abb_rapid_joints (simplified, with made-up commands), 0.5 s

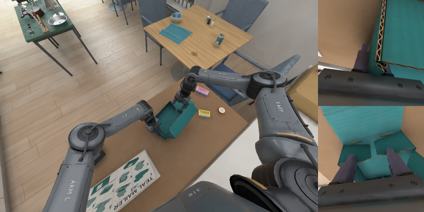R joints 73 52 -98 86 -65 9 12, 459 -298 80, -13 27 -95, -94 -35 3, 67. L joints 75 -8 -122 61 -56 34 8, 347 -83 28, -52 -17 -84, 38 -92 -5, 18. Torso joints 477. Base. Camera 216 -25 808, 38 -18 -91, -42 -91 0
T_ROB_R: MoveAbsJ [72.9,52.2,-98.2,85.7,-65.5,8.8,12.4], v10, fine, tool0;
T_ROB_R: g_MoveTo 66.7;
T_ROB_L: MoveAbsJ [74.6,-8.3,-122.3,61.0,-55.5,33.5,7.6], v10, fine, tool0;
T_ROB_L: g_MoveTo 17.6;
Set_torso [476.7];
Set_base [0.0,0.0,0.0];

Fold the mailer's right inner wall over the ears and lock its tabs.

T_ROB_R: MoveAbsJ [71.7,52.8,-98.6,87.0,-63.6,7.0,12.6], v20, fine, tool0;
T_ROB_R: g_MoveTo 67.2;
T_ROB_L: MoveAbsJ [73.3,-9.8,-123.7,57.7,-55.8,36.3,6.2], v30, fine, tool0;
T_ROB_L: g_MoveTo 6.4;
Set_torso [473.7];
Set_base [0.1,-0.1,0.0];
